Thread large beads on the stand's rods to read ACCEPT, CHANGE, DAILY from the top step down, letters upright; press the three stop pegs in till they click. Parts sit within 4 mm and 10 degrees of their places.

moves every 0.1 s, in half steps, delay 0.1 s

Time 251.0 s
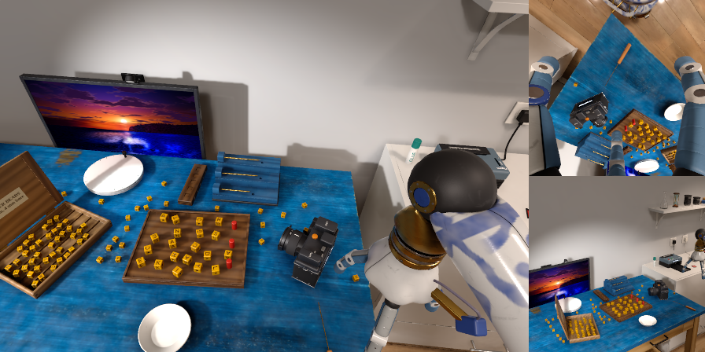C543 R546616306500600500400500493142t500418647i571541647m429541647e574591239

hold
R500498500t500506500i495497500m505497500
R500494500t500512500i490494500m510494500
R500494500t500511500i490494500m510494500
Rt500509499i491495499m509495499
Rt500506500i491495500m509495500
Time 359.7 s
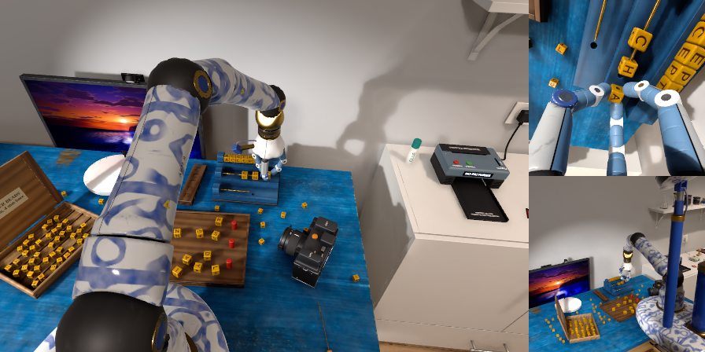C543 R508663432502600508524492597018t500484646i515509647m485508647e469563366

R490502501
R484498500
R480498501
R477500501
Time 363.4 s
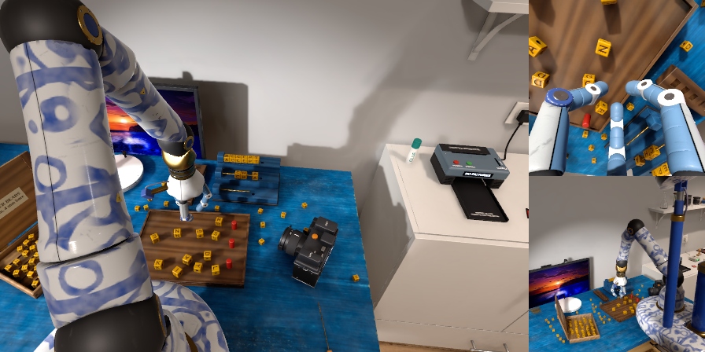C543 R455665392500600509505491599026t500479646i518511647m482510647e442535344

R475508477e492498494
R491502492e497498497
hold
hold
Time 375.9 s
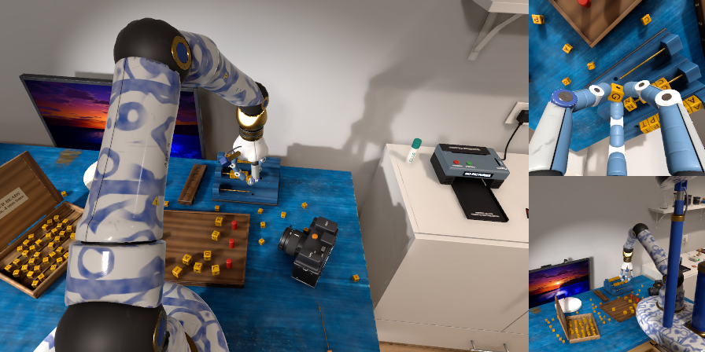C543 R498655420498600505477495597018t500483646i516509647m486508646e465548358

R547512549507560499500
R529508528506536500500
R513502512503518500500
hold
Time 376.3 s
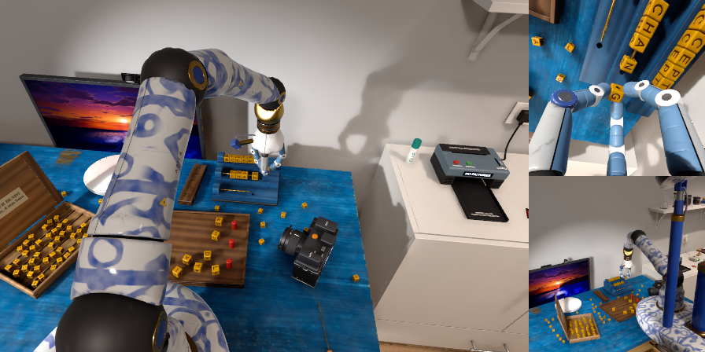C543 R508657430501600508522492597018t500483646i516509647m486508646e469559364

hold
hold
R500504500
R500510500
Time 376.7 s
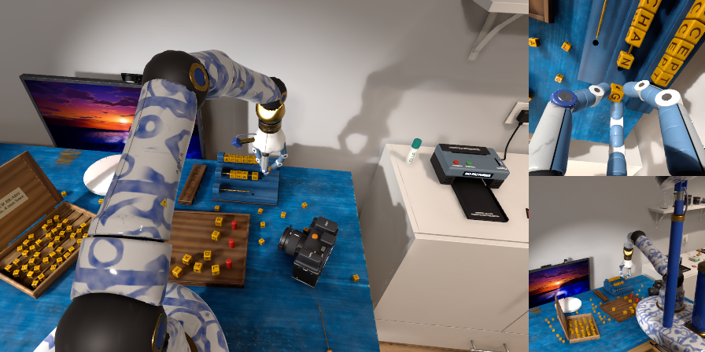C543 R508657431501600508525492596018t500483646i516509647m486508646e469559364

R498520501498498501500i494498497m504497498
R497528503
R498528504
R498520501
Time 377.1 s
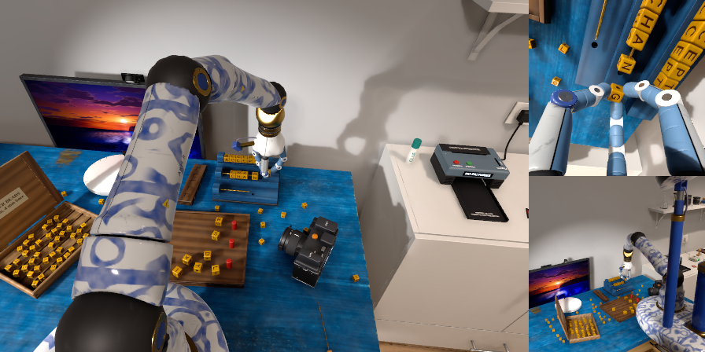C543 R508661431501600507524493597018t500483646i515509646m485508646e469562365

R494510500499500498500
R490504501
R486500502
R480498501i495497498m505499498
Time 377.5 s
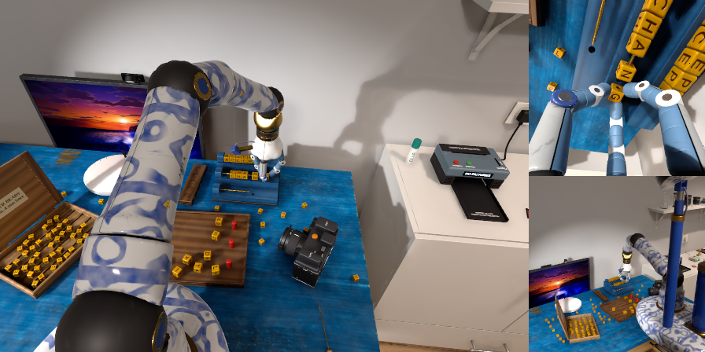C543 R507664432501600507524493597018t500483646i515509646m485507646e469564366

R477498501
R480500501
R480500501
R480498501e484502503
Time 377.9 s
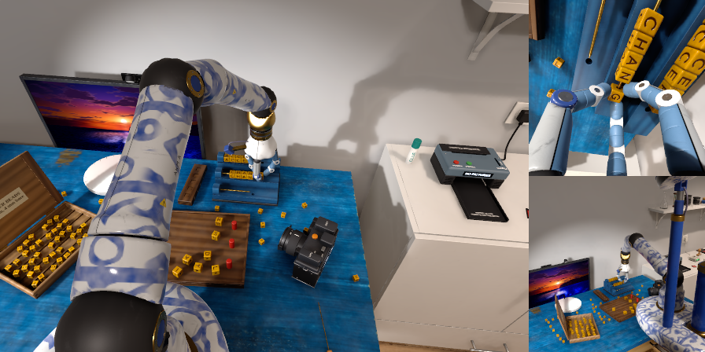C543 R503664432502600507524493597018t500483646i515509646m486508646e466563366

R486498502
R490500501
hold
hold
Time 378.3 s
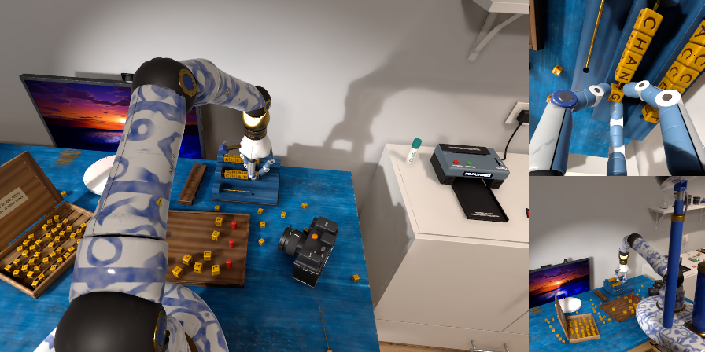C543 R499664433501600507524493597018t500483646i515509646m486508646e463563366

hold
Rt500502499i498498499m502499499
Rt500499500i499500500m501500500
Ri501501500m499500500
Rt500498500i501501500m499501500
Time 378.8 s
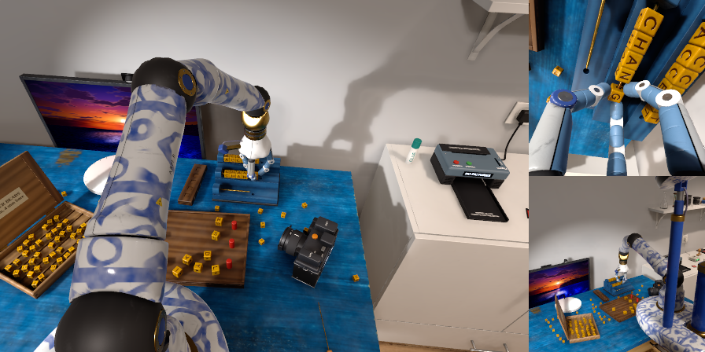C543 R499664433501600507524493597020t500482646i516509647m485508647e463563366

Rt500498500i502501500m498501500
hold
Rm498501500
Rt500499500
R500494500m499501500
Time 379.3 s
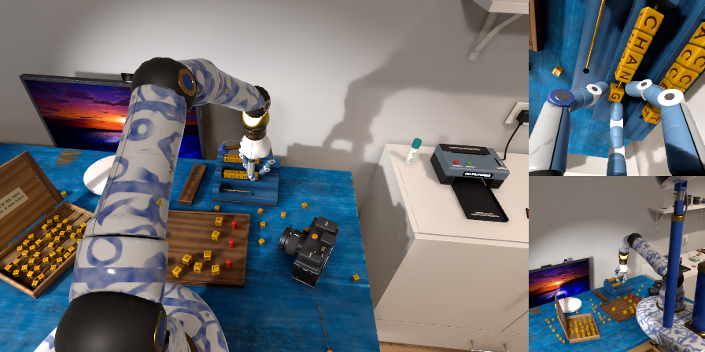C543 R499664433501600507524493597024t500480647i518510647m483510647e463563366

R500484500
R496466495
R488444489498502501500
R467444473497506500500
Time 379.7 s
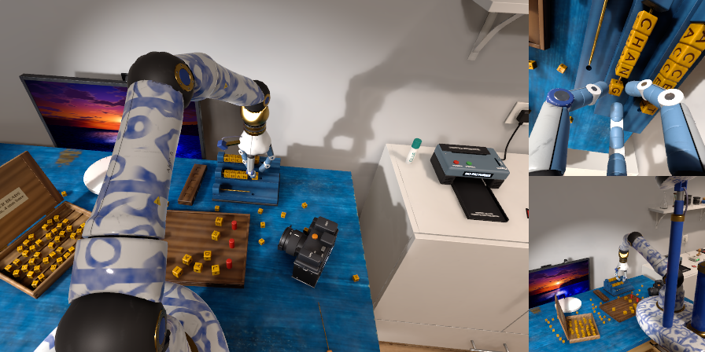C543 R498658432501600507524493597025t500480647i518510647m482510647e463560365

R440462452496510498500
R421480436494512500500
R410492427494514500500
R404498422493516498500
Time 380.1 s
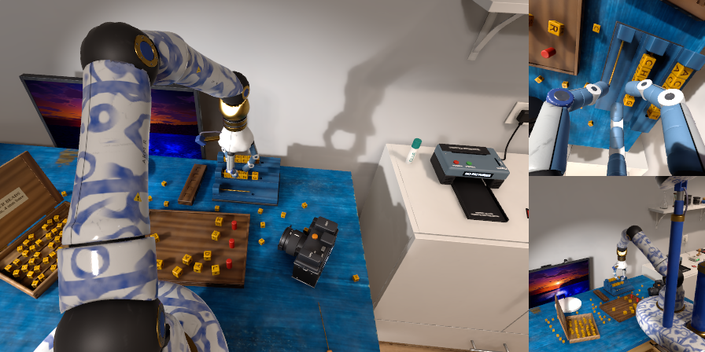C543 R484651421502600504532495595026t500480647i518510647m482510647e453548358

R402500420492516499500e428464453
R404510422492516499500
R404526422493516498500
R404542422493516498500
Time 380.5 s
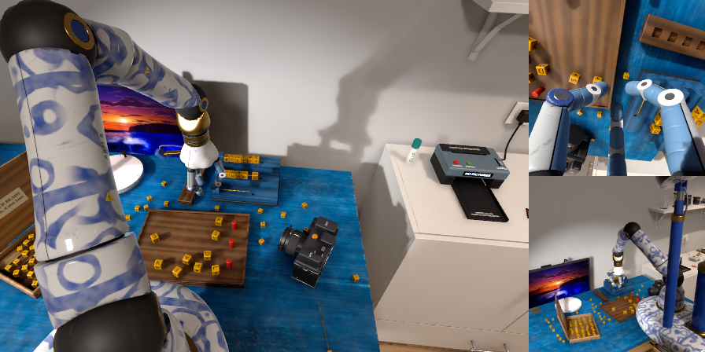C543 R463653403503600500543499590026t500480647i518510647m482510647e438539347

R404556422493516498500
R409558425493516498500
R416548430493514498500
R437530446496510498500
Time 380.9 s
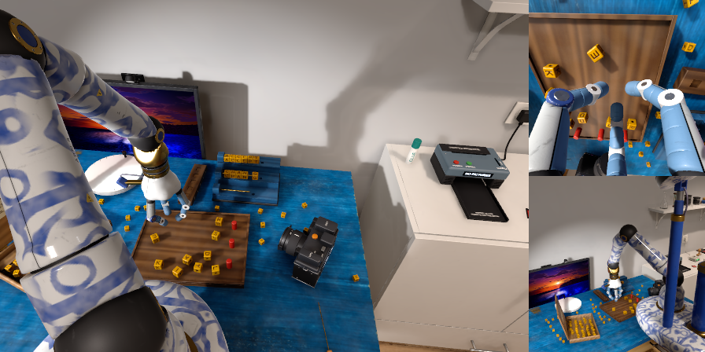C543 R442665386505600495554502584026t500480647i518510647m482510647e426539341

R463512469497506500500
R483502486
R493500495
hold
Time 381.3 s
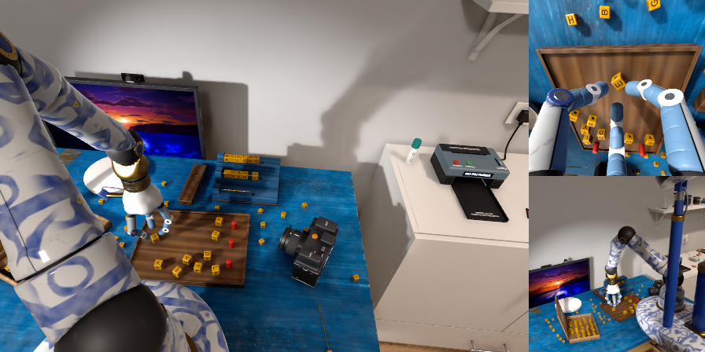C543 R435667380505600493557503582026t500480647i518510647m482510647e420540337

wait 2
R501504502
R501510502500502500500
R500522500
R500530500
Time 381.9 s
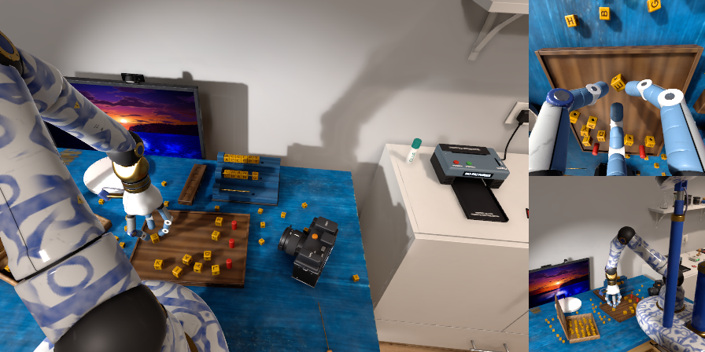C543 R435668380505600493558503582026t500480647i518510647m482510647e420541338

R500524500
R500514500
R500506500
hold
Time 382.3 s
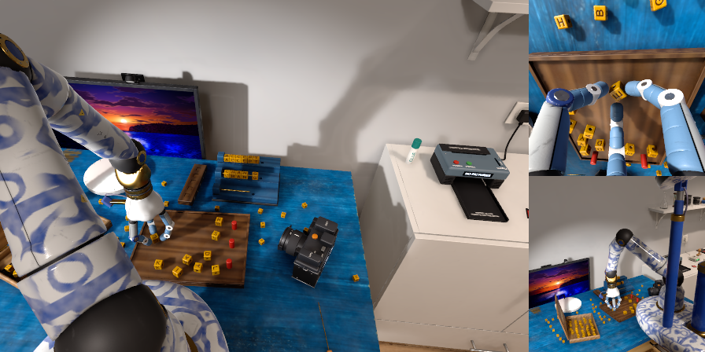C543 R434674380505600493558503581026t500480647i518510647m482510647e419544341

hold
hold
Rt500505500i495497500m505497500
hold
Rt500505500i495497500m505497500
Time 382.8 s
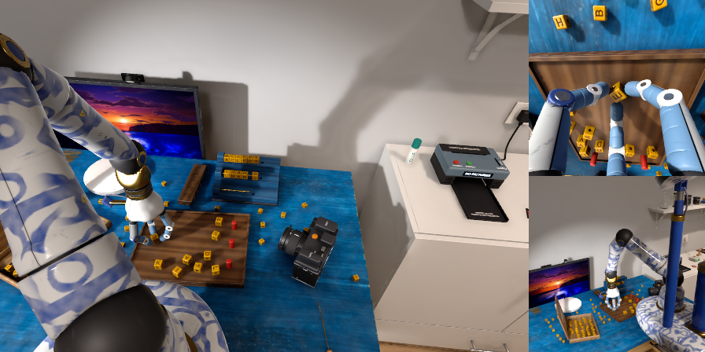C543 R434674380505600493558503581021t500482647i516509647m484509647e419544341

Rt500501500i498499499m503499499
Rt500504498i494497497m506497497
hold
R500496500
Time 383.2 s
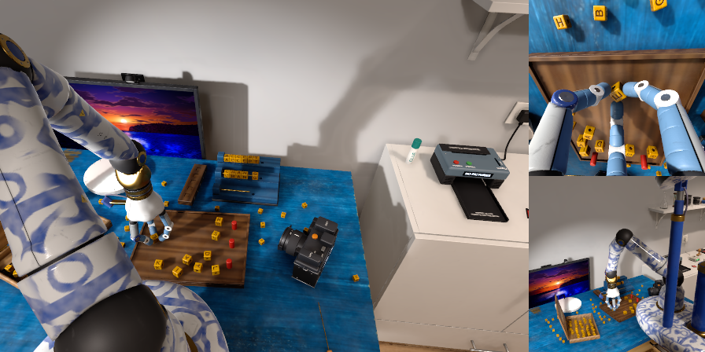C543 R434674380505600493558503581019t500483647i515509647m485509647e419544341

R500488500
R501466502500498500500
R505438503500496500500e504466465
R519420513501482502500e518456463
